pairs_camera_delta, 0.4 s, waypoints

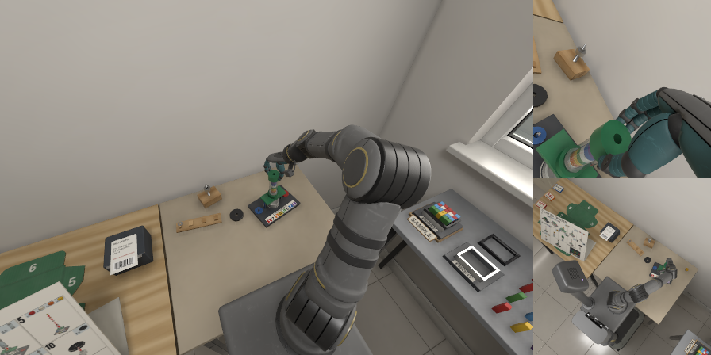R 26 -11 778, -4 68 73, -76 -50 42, 32, tips 12 16 105, 18 61 105, 4 60 105. Base. Camera 750, 0 -67 -74

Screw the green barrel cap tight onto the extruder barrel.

position x=+0 y=+2 z=+0 rotation rx=+0.3 ry=+25.8 rz=+28.2 grip=-15 thumb thumb_x=+3 thumb_y=+23 thumb_z=-6 index index_x=-1 index_y=-14 index_z=-3 middle middle_x=+0 middle_y=-6 middle_z=-2 | base forward=+0 left=+0 turn_left=+0.0
